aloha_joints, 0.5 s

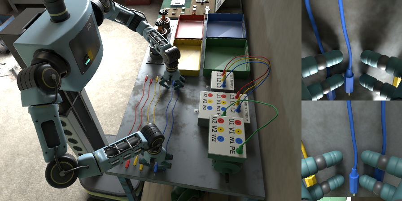R joints 20 46 -48 104 45 -84 43, 393 -231 -7, 0 0 -100, 100 0 0, 20, tips 19 -18 109, 19 18 109, -19 17 108, -19 -18 109. L joints 24 47 -53 104 47 -82 44, 393 224 -7, 0 0 -100, -100 3 0, 20, tips 19 18 109, 19 -18 109, -19 -18 109, -19 18 109. Torso joints 783. Base. Camera 539 -645 894, -20 63 -75, 97 20 -9
[0.414, 0.826, -0.923, 1.820, 0.823, -1.438, 0.762, 0.18, 0.019, 0.018, 0.109, 0.019, -0.018, 0.109, -0.019, -0.018, 0.109, -0.019, 0.018, 0.109, 0.352, 0.808, -0.838, 1.819, 0.794, -1.467, 0.750, 0.18, 0.019, -0.018, 0.109, 0.019, 0.018, 0.109, -0.019, 0.017, 0.108, -0.019, -0.018, 0.109, 0.783, 0.000, 0.000, 0.000]

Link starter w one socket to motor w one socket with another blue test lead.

[0.415, 0.824, -0.924, 1.816, 0.824, -1.437, 0.760, 0.01, 0.019, 0.008, 0.109, 0.019, -0.009, 0.109, -0.019, -0.013, 0.109, -0.019, 0.013, 0.109, 0.352, 0.807, -0.838, 1.816, 0.795, -1.466, 0.748, 0.02, 0.019, -0.008, 0.109, 0.019, 0.009, 0.109, -0.019, 0.012, 0.110, -0.019, -0.010, 0.109, 0.782, 0.000, 0.000, 0.000]
